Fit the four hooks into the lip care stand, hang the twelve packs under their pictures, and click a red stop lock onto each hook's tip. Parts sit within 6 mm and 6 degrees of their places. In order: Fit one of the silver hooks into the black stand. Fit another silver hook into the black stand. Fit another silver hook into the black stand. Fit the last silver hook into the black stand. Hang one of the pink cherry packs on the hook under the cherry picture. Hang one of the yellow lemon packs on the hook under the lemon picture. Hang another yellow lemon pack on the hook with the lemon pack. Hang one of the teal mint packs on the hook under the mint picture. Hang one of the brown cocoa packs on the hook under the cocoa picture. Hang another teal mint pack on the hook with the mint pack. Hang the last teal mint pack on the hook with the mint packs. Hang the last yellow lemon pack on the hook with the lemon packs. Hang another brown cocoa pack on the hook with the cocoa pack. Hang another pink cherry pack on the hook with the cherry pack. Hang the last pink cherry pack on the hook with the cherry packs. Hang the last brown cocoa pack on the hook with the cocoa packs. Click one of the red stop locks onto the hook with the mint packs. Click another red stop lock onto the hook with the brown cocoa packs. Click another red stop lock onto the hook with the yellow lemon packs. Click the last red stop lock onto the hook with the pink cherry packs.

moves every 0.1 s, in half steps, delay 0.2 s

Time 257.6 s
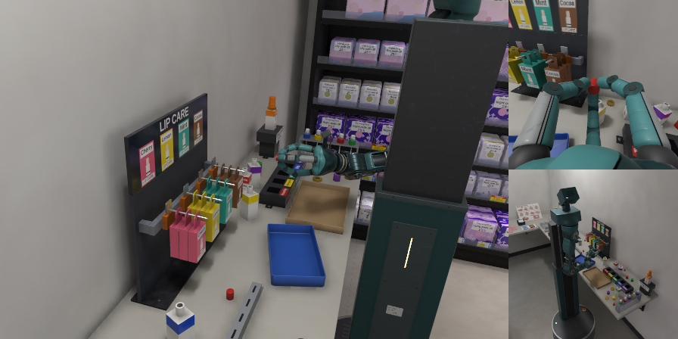C524 R528619534400500506505548588014t500486652i514508652m486508652e650607551

R500500500500500500500
hold
hold
B499500500
B492500500
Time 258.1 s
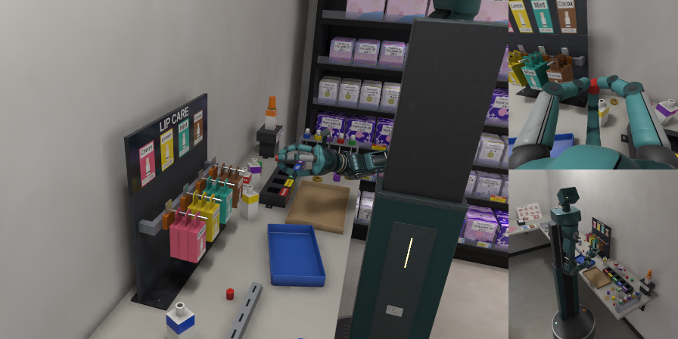C524 R528619534400501506506549587014t500486652i514508652m486508652e649608551

Ri489495495 B480500499
B467500495
B455501490
Ri490495495m510493495 B445501490
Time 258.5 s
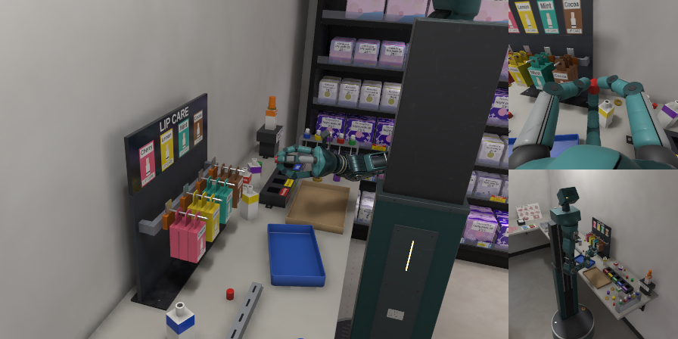C524 R526619527400500505504550587014t500486652i514508652m486508652e647608544

R498500493 B439502492
B437502493
Ri490495495 B439502494
Ri489495495 B444502496
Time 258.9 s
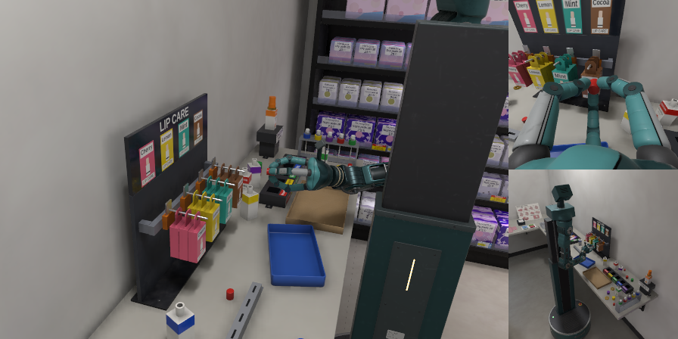C524 R519619502400501506505549587014t500486652i514508652m486508652e640608520

Ri489495495 B452502497
Ri489495495 B462502499
Ri489495495 B475502501
Ri489495495 B489502502
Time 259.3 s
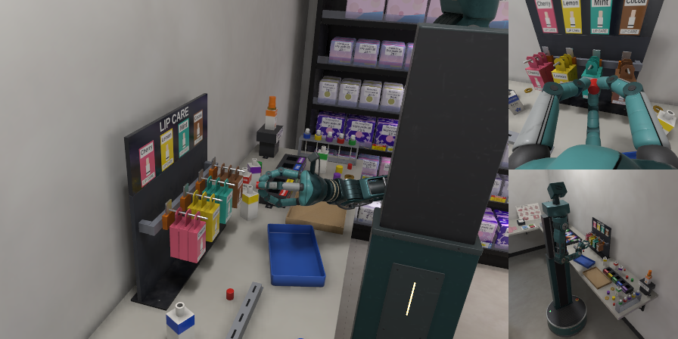C524 R512619483400501507506549587014t500486652i513508652m486508652e634608499

R503498509498500499500i489495494m510493494
Ri489495494m510493494
R503500505i489495494m510493494
Ri490496495m510493495
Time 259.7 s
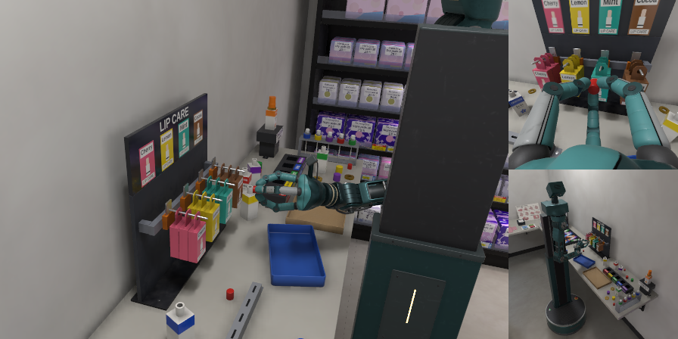C524 R512619481400501507507549587014t500486652i513508652m486508652e633608496

Ri490496495m510493495
Ri490496495m510493495
Ri489496495m510493495
Ri489496494m510493494
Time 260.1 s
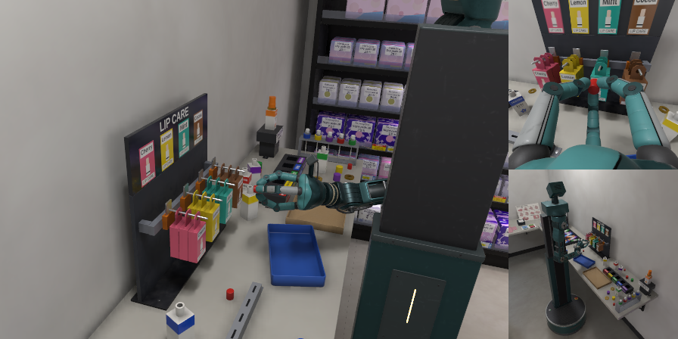C524 R512619480400501507506549587014t500486652i513508652m486508652e633607497

Ri489496494m510493494
R498500499i490496494m510493494 B500500500
R482500498i490496495m510493495
R465498499i489496495m510493495
